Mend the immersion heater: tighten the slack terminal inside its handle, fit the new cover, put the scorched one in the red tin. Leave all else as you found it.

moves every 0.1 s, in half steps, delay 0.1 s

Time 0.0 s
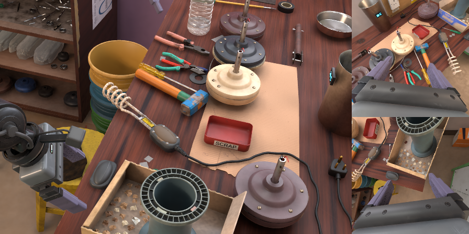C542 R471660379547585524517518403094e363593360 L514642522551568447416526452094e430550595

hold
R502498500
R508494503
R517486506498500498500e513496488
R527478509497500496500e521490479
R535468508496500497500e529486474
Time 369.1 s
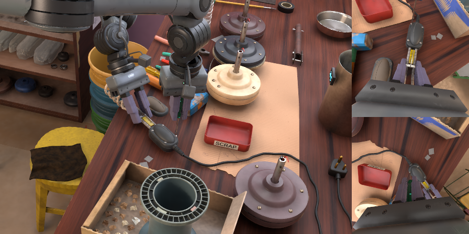C542 R517672442500600500400500494013e466578396 L497694460542577452425500434025e476603563

R500506500500608498500e500498498
R502506498500608500500e502506502
R502506498500606500500e502508502
R500506498500606500500e502502500
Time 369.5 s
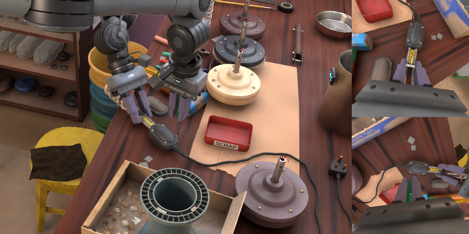C542 R518672442500600500428500569013e466578396 L497694460542577452425500434025e476603563

R500506498500600500500e502504500
R500506498500562500500
R500506498500522500500
hold
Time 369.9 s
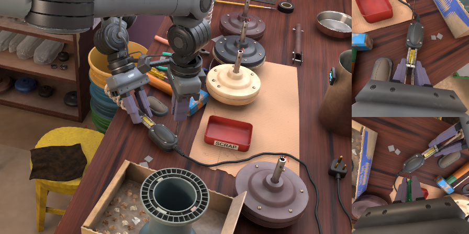C542 R518672442500600501477499597013e466579396 L497694460542577452425500434025e476603563

hold
R500500498498500498500
R500494498498492498500
R500494498500454500500
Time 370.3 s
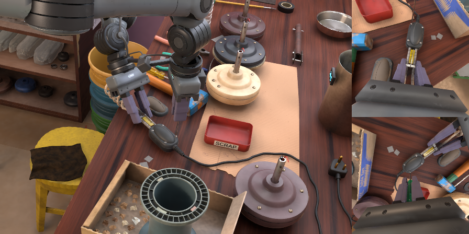C542 R518672442500600500477500597013e466579396 L497694460542577452425500434025e476603563

R500496500500414500500
R500498502500398500500e499470510
R500500502500396500500
R500500500500394500500
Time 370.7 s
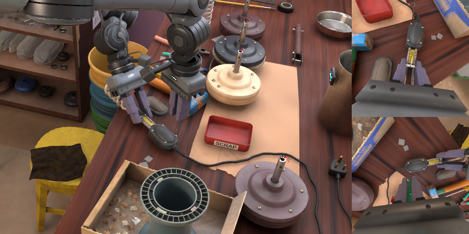C542 R518672442500600500423500564013e466573398 L497694460542577452425500434025e476603563

R500500500500394500500
R500498500500394500500
R500498500500394500500e499486506
R500500498500396500500e500498500
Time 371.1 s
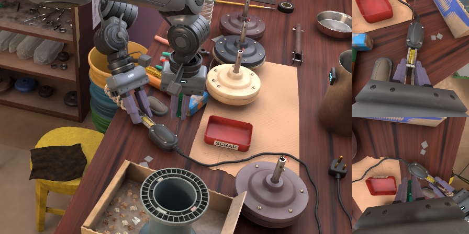C542 R518672442500600500401500487013e465568400 L497694460542577452425500434025e476603563

R498500498500396500500e500496498
R500500500500394500500e500498500
R500500500500394500500e500500500
R500500500500394500500e500502500
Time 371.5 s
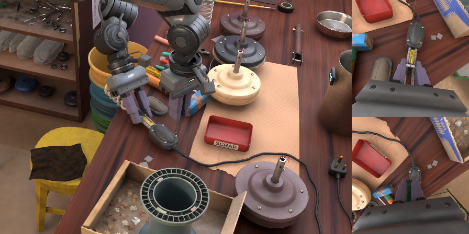C542 R517672442500600500441500419013e465568400 L497694460542577452425500434025e476603563

R500500500500394500500e500498500
R500500500500394500500e500498500
R500500498500394500500e500500500
R500500498500394500500e500504500
